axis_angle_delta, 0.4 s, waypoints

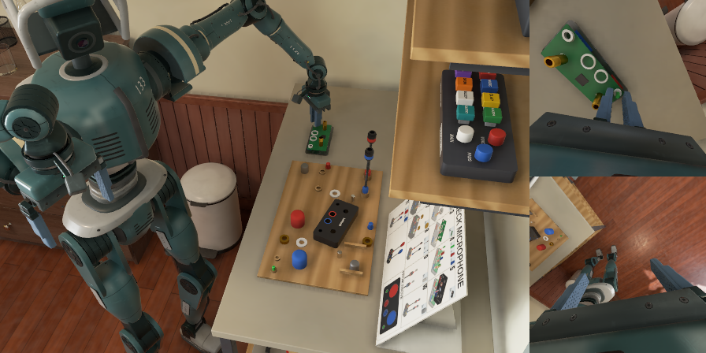R 321 -264 533, 0 0 -100, 0 -100 0, 110. L 178 683 41, 0 1 -100, -89 45 0, 18. Base. Camera 931 -518 1152, -46 55 -69, 80 59 -6

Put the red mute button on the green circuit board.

right position: 0.0 0.0 0.0
left position: 2.4 -2.5 3.4; rotation: 0.02 -1.00 0.08 0.3; gripper: 2.8
base: 0.0 0.0 0.0
